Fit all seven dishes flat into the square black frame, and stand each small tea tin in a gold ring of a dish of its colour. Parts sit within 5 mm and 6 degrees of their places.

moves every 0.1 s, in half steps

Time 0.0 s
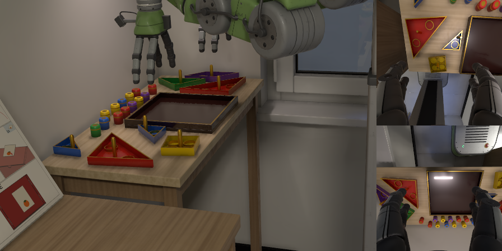C521 R510604689500600500468500405126t518426647i518574647m482574647r482426647e555568633 L470603621500600500532500595126t518574647i518426647m482426647r482574647e512557558

R501498498 L501498498t500499500i500501500m500501500r500499500
R495498496t500506500i500494500m500494500r500506500 L500500487500488500500t500494500i500506500m500506500r500494500
R487500497t500512500i500489500m500489500r500511500 L501502472500470500500t500488500i500512500m500512500r500488500
R481500497i500489500m500489500r500511500 L500502460502452501500t500488500i500512500m500512500r500488500
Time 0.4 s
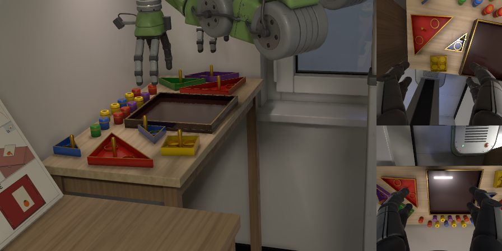C521 R508604689500600500468500405115t518435647i518566647m482566647r482434647e554568634 L470604617500600500518500598114t518565647i518435647m482435647r482565647e513558557

R479500497t500509499i500489499m500489499r500511499 L500502457502442501500t500491500i500511500m500511500r500489500
R475500495502500501500t500506500i500489500m500489500r500511500e492500506 L498504459500438500500t500494500i500511500m500511500r500489500e505528478
R475500495t500505500i500489500m500489500r500511500 L499504462500436500500t500495500i500511500m500511500r500489500
R473502495t500506500i500488500m500488500r500512500 L497504463500434500500t500495500i500511500m500511500r500489500
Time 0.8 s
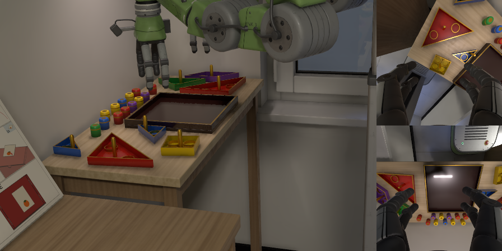C521 R503604689500600500468500405094t518443647i518553647m482553647r482447647e552568635 L469605609499600501471499596093t518557647i518448647m482448647r482552647e515564551

R468502494t500507500i500489500m500489500r500511500 L496502465500432500500t500494500i500511500m500511500r500489500
R467502490500500503500t500508500i500496500m500496500r500504500 L494502464500430500500t500492500i500504500m500504500r500496500
R466502487t500508500i500496500m500496500r500504500 L492502464500430500500t500492500i500504500m500504500r500496500
R468502483t500508500e489500498 L492502464500428500500t500491500i500502500m500502500r500498500
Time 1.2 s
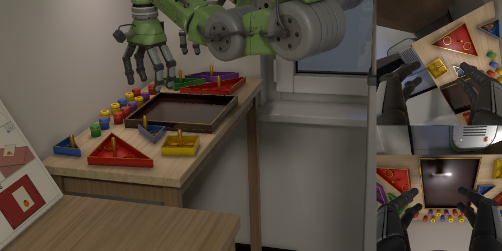C521 R495605687499600500468500405077t518452647i518545647m482545647r482455647e548570637 L467605602499600501427498569077t518548647i518455647m482455647r482545647e516568547

R469504478502500501500t500501500i500490499m500490499r500510499 L490504462500426500500i500516498m500516498r500484498
R471504472t500514499i500471495m500471495r500529495 L489502461500426500500t500501500i500502500m500502500r500498500
R475504468500500503500t500502500i500501500m500501500r500499500e495502490 L490502460500428500500t500499500m500499500e504504483
R481502467i500507501m500507501r500493501e500498487 L490502460502428501500e507500480
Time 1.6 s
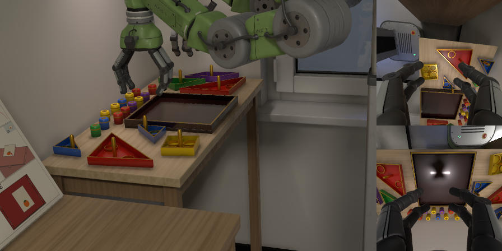C521 R490606682499600501468500405050t518462646i518528645m482528645r482472645e546570635 L465606595498600501404498527069t518545647i518460647m482460647r482540647e517570543

R488502465 L488502458502426501500e506504481
R492502467i500507500m500507500r500493500 L488504456501426498500e506506481
R495502466500500503500 L488502453501428498500e507504480
R496502468 L488502453503428500500e510504479
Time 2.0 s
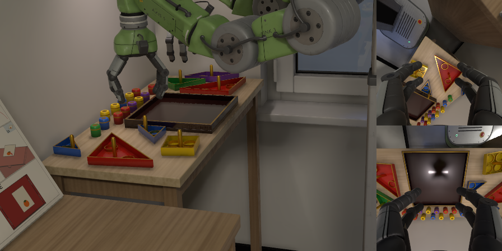C521 R487607675497600501468500405070t518457647i518543647m482543647r482457647e547571632 L462607584498600501406498467069t518543647i518458647m482458647r482542647e518571538

R499502470 L488502450502428501500
R499500473 L490502447500430500500
R501502474 L492504448500434500500e511504481
R500504479 L493504449501440498500
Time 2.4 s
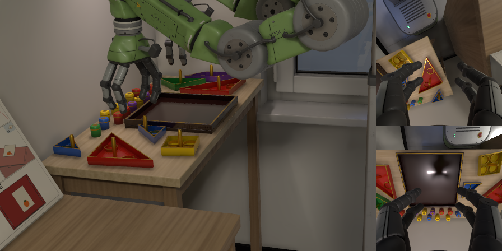C521 R486608670497600501468500405070t518457647i518543646m482543646r482457646e549572630 L460607575497600501430499429069t518543647i518458647m482457647r482542647e521573534

R500504482 L495502448503444500500
R500506484 L496506449502448501500e516506482
R502506486 L497512455500454500500
R501506490 L498510469500470500500
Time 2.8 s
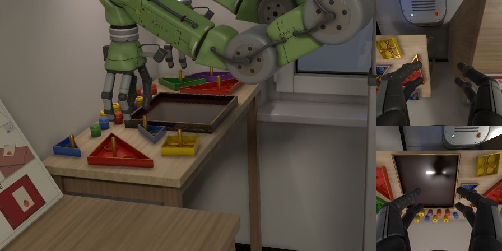C521 R486609666497600501468500405070t518457647i518543646m482543646r482457646e550573628 L458609564497600502465500406069t518543647i518458647m482457647r482542647e524575530

R501502496 L499506486500486500500
hold
L503498500
L503498500
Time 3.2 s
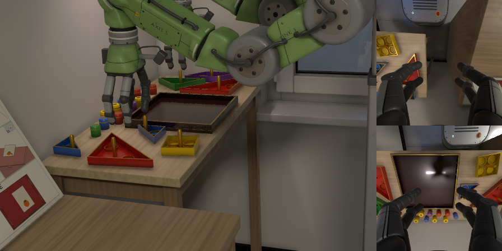C521 R486610666497600501468500405070t518457647i518543646m482543646r482457646e550573628 L458610563497600502468500405069t518543647i518458647m482457647r482542647e524575530

hold
hold
hold
R501498498 L503498497
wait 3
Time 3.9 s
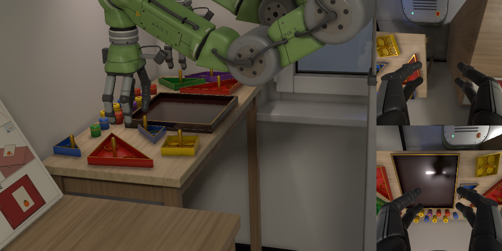C521 R486609666497600501468500405070t518457647i518543646m482543646r482457646e550573628 L458609563497600502468500405069t518543647i518458647m482457647r482542647e524575530

B500497500
B501489499
B503478499
B505467498
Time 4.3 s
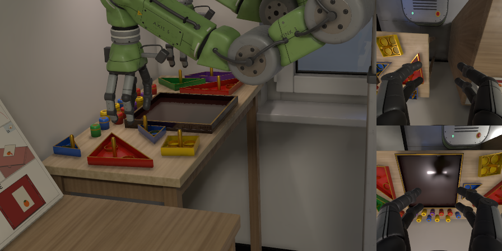C521 R487609671497600502468501405070t518457647i518543646m482543646r482457646e551573633 L459610568497600502468501405069t518543647i518458647m482457647r482542647e525575534

B505457497
R503502508 B506449496
B507443496
B508440497
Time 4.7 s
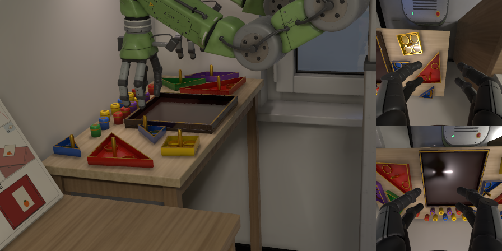C521 R493609692497600501467500406070t518457647i518543646m482543646r482457646e556573653 L463609589497600502467500406069t518543647i518458647m482457647r482542647e529575555

B507439497
B507440496
B507442496
B506447496
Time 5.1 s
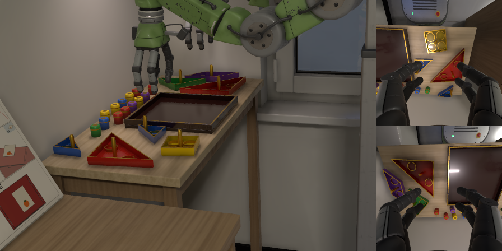C521 R500609721497600501466500406070t518457647i518543646m482543646r482457646e563573679 L470609619497600501466500406069t518543647i518458647m482457647r482542647e534575581

B505454497
B504463498
B504473499
B502484499
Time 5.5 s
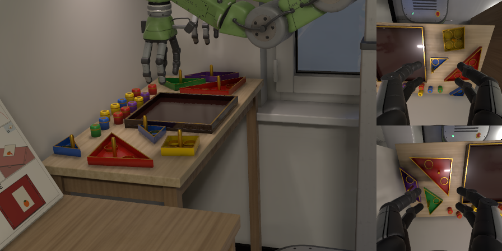C521 R505610736497600501465499406070t518457647i518543646m482543646r482457646e567573695 L473609633497600501465500406069t518543647i518458647m482457647r482542647e538575598

hold
hold
hold
hold
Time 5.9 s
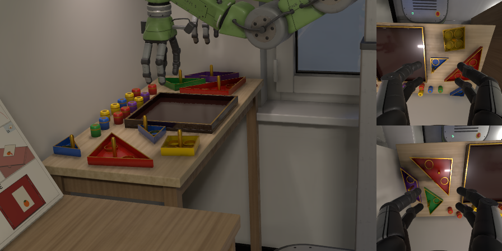C521 R505609736497600501465500406070t518457647i518543646m482543646r482457646e567573696 L473610633497600502465501406069t518543647i518458647m482457647r482542647e539575599

hold
hold
R502506501e500506500 L502506501e500506500
R501518498e500520500 L501520498e500520500
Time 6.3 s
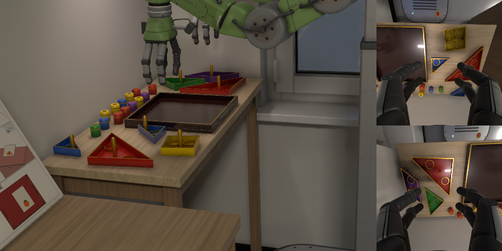C521 R505610737497600501465500406070t518457647i518543646m482543646r482457646e567574697 L473610634497600501465500406069t518543647i518458647m482457647r482542647e539576599

R501534496e500536500 L501536496e500538500
R501546496e500548500 L501546496e500548500
R501550498e500550500 L501550498e500550500
R502546501e499546502 L502546501e500546500
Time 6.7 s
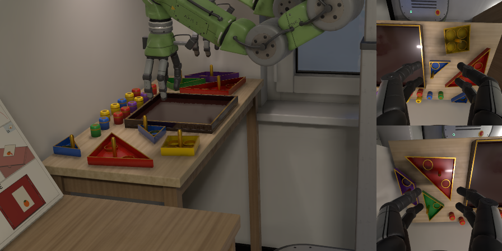C521 R505619736497600501465500406070t518457647i518543646m482543646r482457646e568583696 L473620634497600502465500406069t518543647i518458647m482457647r482542647e539585599

R503536500e499538502 L503534500e499538502
R501518498e499522502 L503518500e499522502
L501504498
hold
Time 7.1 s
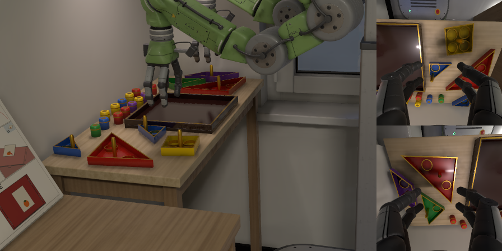C521 R505624736497600501465500406070t518457647i518543646m482543646r482457646e567588697 L473624634497600502465500406069t518543647i518458647m482457647r482542647e539590599

hold
hold
R492502506t500504500i500496500m500496500r500504500
R482504511500498500500t500510500i500490500m500490500r500510500
R474506515500496500500t500512500i500488500m500488500r500512500e477490514 Le500502500
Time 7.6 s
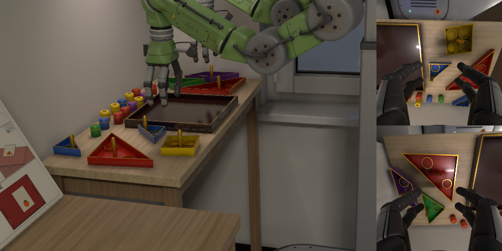C521 R503625738497600501466500406063t518461647i518540646m482540646r482460646e565588698 L473624634497600502465500406069t518543647i518458647m482457647r482542647e539590599

R470506516500496500500t500512500i500488500m500488500r500512500
R469506518500494500500t500512500i500488500m500488500r500512500
R467508519500492500500t500511500i500488500m500488500r500512500
R473514516500492500500t500505499i500493499m500493499r500507499
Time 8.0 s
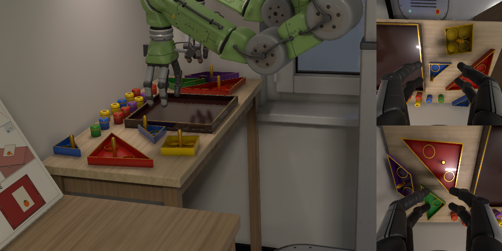C521 R497626741498600500469500405037t518474647i518527647m482527647r482473647e559587702 L473624634497600502465500406069t518543647i518458647m482457647r482542647e539590599

R485520508501492498500t500517494i500477492m500477492r500523492
R511518494501492498500t500502500i500497500m500497500r500503500
R531512479500492500500t500509497i500487496m500487496r500513496
R541510474500494500500t500494503i500508504m500508504r500492504
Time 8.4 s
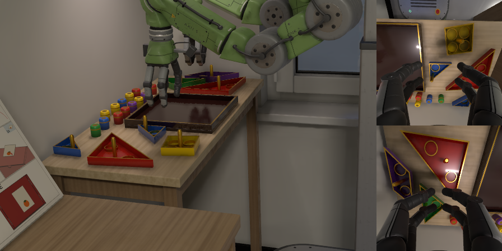C521 R497631741499600500475500403013t518484645i518514644m482514644r482486644e560588701 L473624634497600502465500406069t518543647i518458647m482457647r482542647e539590599

R539508476500494500500
R535508478500494500500
R530508481498494499500
R527510484500496497500t500499500
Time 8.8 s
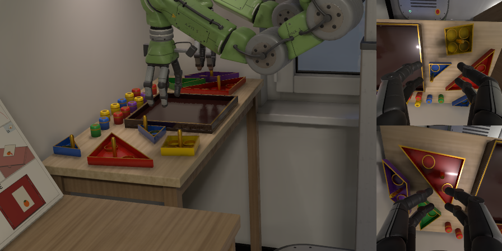C521 R504632736499600500480500402023t518481647i518519647m482519647r482481647e567590697 L474624634497600502465500406069t518543647i518458647m482457647r482542647e538590599

R525510487
R519512487500498500500
R513512490
R507508495500498500500
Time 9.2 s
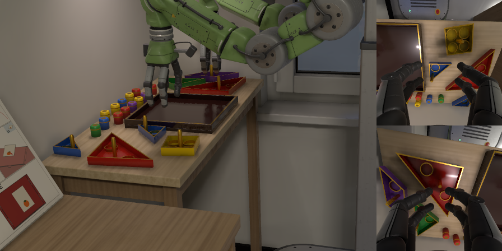C521 R508635734500600500481500402023t518480646i518519647m482519647r482481647e571592694 L473624634497600502465500406069t518543647i518458647m482457647r482542647e538590599

hold
hold
hold
R501514498t500502500i500498500m500498500r500502500
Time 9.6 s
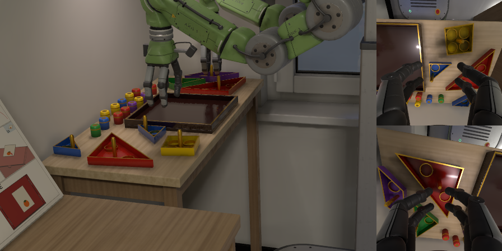C521 R508636734500600500482500402023t518480646i518519647m482519647r482481647e571592694 L473624634497600502465500406069t518543647i518458647m482457647r482542647e538590599

R503528497t500503499i500495498m500495498r500505498
R501530498t500510496i500484494m500484494r500516494
R501524498t500502500i500497499m500497499r500503499
R501514498500500500500t500507498i500490497m500490497r500510497
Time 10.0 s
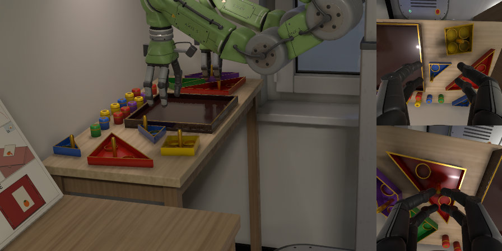C521 R508641734500600500482500402008t518487644i518511644m482509643r482491643e572595694 L473624634497600502465500406069t518543647i518458647m482457647r482542647e538590599

R503508500t500496502i500507503m500508503r500492503
Ri500507503
Rt500495502i500509503m500508503r500492503
Rt500498501i500504501
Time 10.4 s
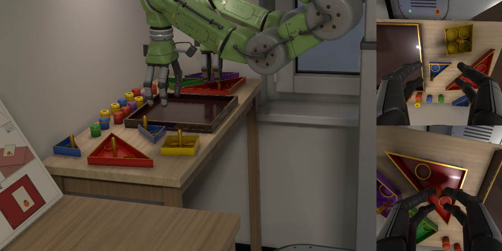C521 R508642734500600500482500402020t518483646i518518647m482516646r482484646e572596694 L473624634497600502465500406069t518543647i518458647m482457647r482542647e538590599

Ri500501500
Rt500503500i500496500m500498500r500502500
Rt500505500i500494500m500495500r500505500
Rt500505500
Rt500505500i500494500m500495500r500505500
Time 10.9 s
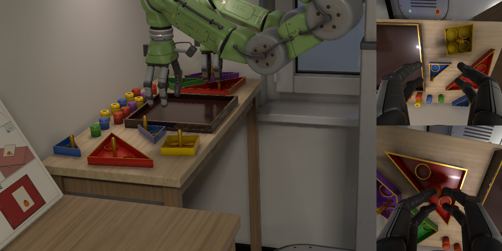C521 R508642734500600500482500402012t518486647i518514647m482513647r482487647e572596693 L473624634497600502465500406069t518543647i518458647m482457647r482542647e538590599

Rt500505500i500494500m500495500r500505500
Rt500500499i500494500m500495500r500505500
Rt500499499i500499499m500495500r500505500
Rm500495500r500505500
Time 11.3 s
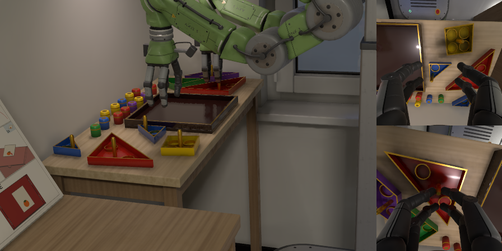C521 R508642734500600500482500402009t518487647i518511648m482508647r482492647e572596694 L473624634497600502465500406069t518543647i518458647m482457647r482542647e538590599

Rt500507498i500491496m500494497r500506497
Rt500516494i500479491m500483491r500517491
Rt500522489i500469483m500473482r500527482
Rt500523488i500467481m500472482r500528482
hold
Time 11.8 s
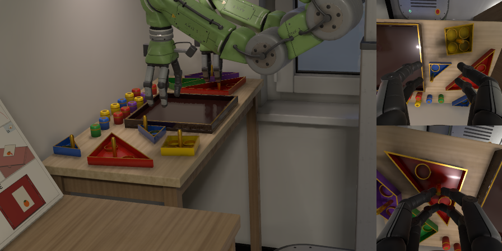C521 R508643734500600500482500402005t518489646i518509647m482505645r482495645e572596693 L473624634497600502465500406069t518543647i518458647m482457647r482542647e538590599

hold
R500484497500498500500
R494468492500494500500
R483458480500488500500
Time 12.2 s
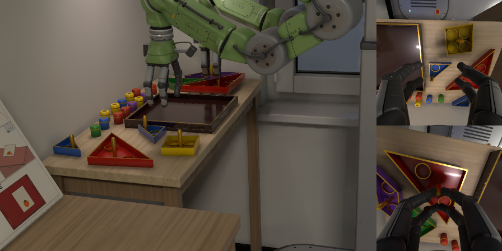C521 R508640733500600500484500401004t518489646i518509647m482505645r482495645e571595694 L473624634497600502465500406069t518543647i518458647m482457647r482542647e538590599

R469456463500482500500
R452466443500474500500
R435476425500466500500
R426488415500458500500
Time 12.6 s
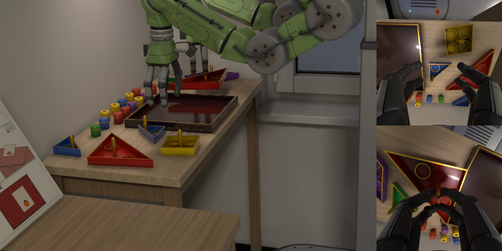C521 R495632720500600500506500400004t518489646i518509647m482505645r482495645e566590693 L473624634497600502465500406069t518543647i518458647m482457647r482542647e538590599

R422494409500454500500
R421498405499450502500
R421498405499450502500
R425498412499456502500
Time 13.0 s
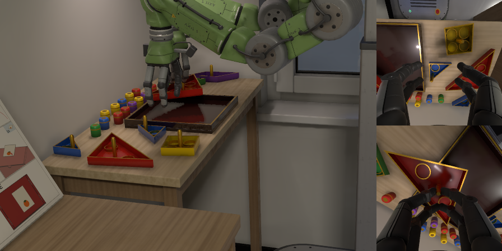C521 R478632700501600501541500409004t518489646i518509647m482505645r482495645e554588691 L473624634497600502465500406069t518543647i518458647m482457647r482542647e539590599

R433498421499462502500
R444498433499470502500
R456496447499478502500
R467498458499484502500
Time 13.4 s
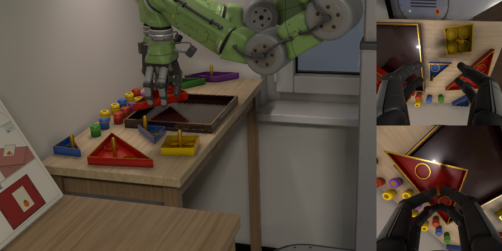C521 R466632687501600500559499419004t518489646i518509647m482505645r482495645e542585686 L473624634497600502465500406069t518543647i518458647m482457647r482542647e539590599

R474498469500490503500
R485498484
R497498495499498502500
hold
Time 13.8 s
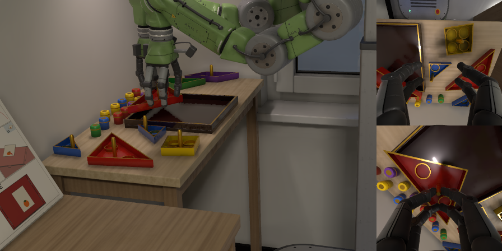C521 R463633683501600500562500421004t518489646i518509647m482505645r482495645e539585685 L473624634497600502465500406069t518543647i518458647m482457647r482542647e539590599

hold
R504500501497500503500
R506504500496498505500
R504506498
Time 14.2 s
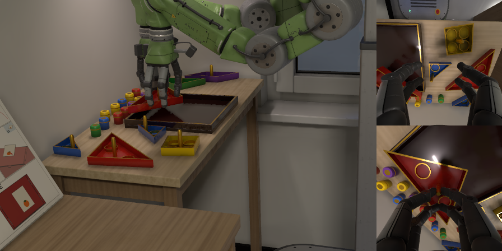C521 R464633683499600498562500422004t518489646i518509647m482505645r482495645e540586685 L473624634497600502465500406069t518543647i518458647m482457647r482542647e539590599

R503508500
R500514500
R500518500
R500518500
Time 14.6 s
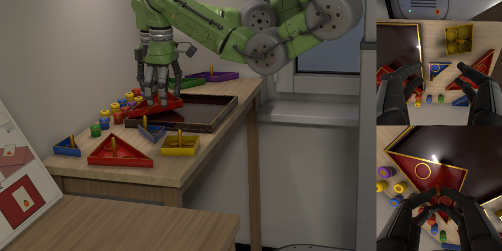C521 R464637683499600498562499422004t518489646i518509647m482505645r482495645e540588685 L473624634497600502465500406069t518543647i518458647m482457647r482542647e539590599

R499518502
R502514501
R503508500
R503502500
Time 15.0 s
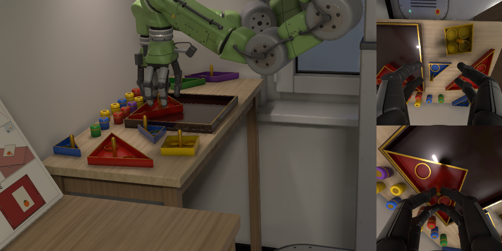C521 R463640684499600498562499422004t518489646i518509647m482505645r482495645e541589685 L473624634497600502465500406069t518543647i518458647m482457647r482542647e539590599

hold
hold
R502500501t500512495i500483493m500485493r500515493 L489502491499496502500t500495500i500505500m500506500r500495500
R502502501t501500500i500499500m500499500r500501500 L477504480499490502500t500489500i500511500m500511500r500489500
Rt500499500i500501500m500501500r500499500 L468506475500484503500t500488500i500512500m500512500r500488500
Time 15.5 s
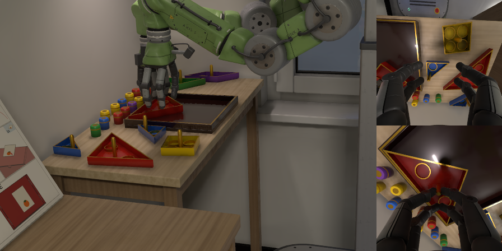C521 R463640684498600498562500422005t518489646i518510647m482505645r482495645e541589686 L472625633496600501467500406065t518541647i518459647m482460647r482541647e537591599

Rt500498500i500501500m500501500r500499500 L464508471499482504500t500488500i500512500m500512500r500488500
Rt500498499i500502499m500501499r500499499 L459508468499478504500t500487500i500513500m500512500r500487500
Rt500498499i500502499m500502499r500498499 L456508465499476504500t500497499i500502499m500502499r500498499
Rt500492500i500510499m500511500r500489500e500492500 L456508465499472507500t500489497i500516496m500515496r500484496
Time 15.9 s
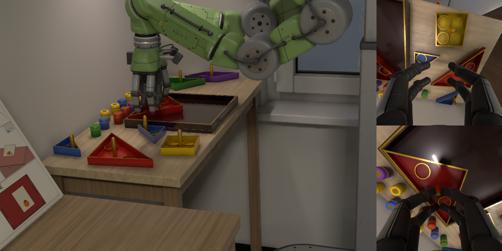C521 R463640684499600498562500422011t519486646i518512647m482508645r482492645e541589685 L462627625494600500484499401033t518524647i518475647m482475647r482525647e533593600

R501496498i500508500m500511501r500489501 L455508464498470509500t500497500i500503500m500502500r500497500
R501486498t500496500m500510501r500490501 L456508462499470507500t500496501i500504501m500503501r500496501
R503476503500502500500 L456508462499470507500t500497500i500504500m500504500r500496500
R507466517502506501500t500501500 L458508463499470507500t500483493i500525490m500525490r500475490
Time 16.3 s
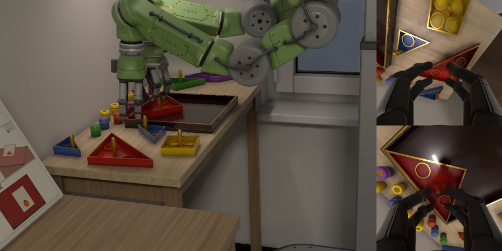C521 R463638684498600498562500421024t519480646i518520646m482519646r482481646e541587685 L452629617490599498506498400024t518520647i518480646m482479646r482520646e527597600

R515460534502512501500 L461508466499472507500t500497499i500505499m500504499r500495499
R526466562500522503500 L462506470499476507500t500504502i500494502m500495502r500506502
R535478585500532503500 L465506473500480506500t500510504
R542486602502540504500 L470508474500484506500
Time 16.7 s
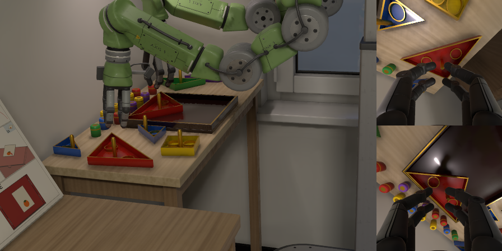C521 R468631696496600499549501413024t519480646i518520646m482519646r482481646e545587690 L443631610486599495524499403018t518518646i518484646m482483646r482517646e521599599

R544488609502546507500 L474510478500486506500
R545490613502550507500 L482512484500488506500
R545490616499552507500 L489514488500492503500
R549490618499554507500 L495510493
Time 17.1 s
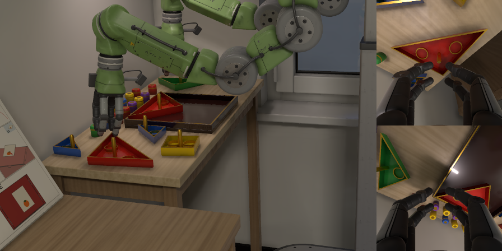C521 R476629717491600501520503402024t519480646i518520646m482519646r482481646e553590696 L438634607484599494532500405023t518520647i518480647m482480646r482520647e519600598

R549490618501552508500 L498502499499498502500
R547490611501548508500
R544490602499542507500
R538492585499532504500
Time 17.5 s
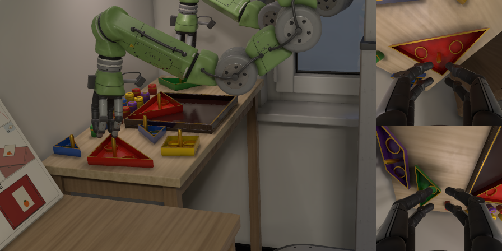C521 R487627744485599504479501402024t519480646i518520646m482519646r482481646e558592703 L438635606484598494534500406023t518520647i518480647m482480646r482520647e519601598

R531492571499524504500
R527496555500518503500
R520494541502512501500
R510496522502506501500
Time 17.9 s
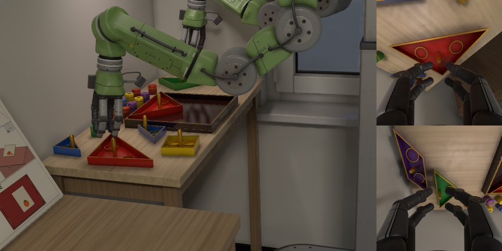C521 R492626757484599506465500406024t519480646i518520646m482519646r482481646e558592707 L438635607484598494534500406023t518520647i518480647m482480646r482520647e519601598

R505498507
hold
hold
hold
hold
